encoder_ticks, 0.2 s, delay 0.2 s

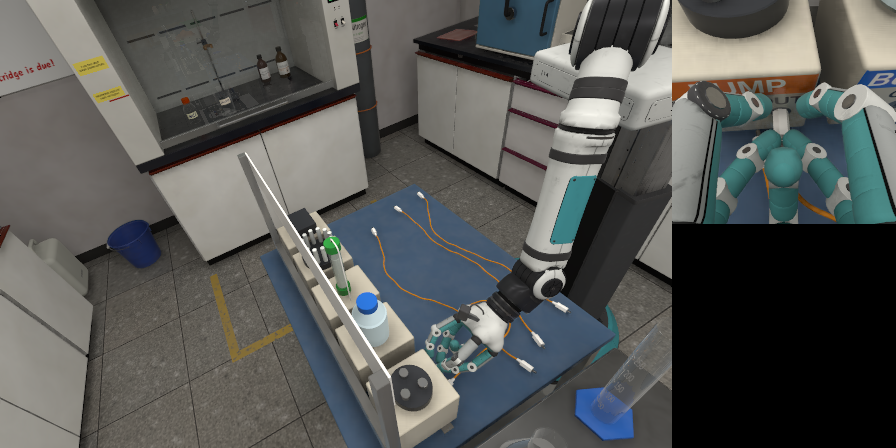R joints -45 78 83 46 -40 127, 634 408 66, 80 14 -58, -36 -67 -66, 24, tips 0 -28 146, 27 -9 147, 1 10 147, 12 -17 93, -13 1 148. Torso joints 928. Base. Camera 799 718 775, -4 -75 -66, -96 21 -18
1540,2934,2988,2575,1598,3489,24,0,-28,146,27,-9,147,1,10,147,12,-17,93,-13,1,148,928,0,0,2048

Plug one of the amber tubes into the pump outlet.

1537,2942,2983,2570,1586,3497,7,0,-28,146,27,-9,147,0,3,144,12,-17,93,-5,-2,145,928,0,0,2048
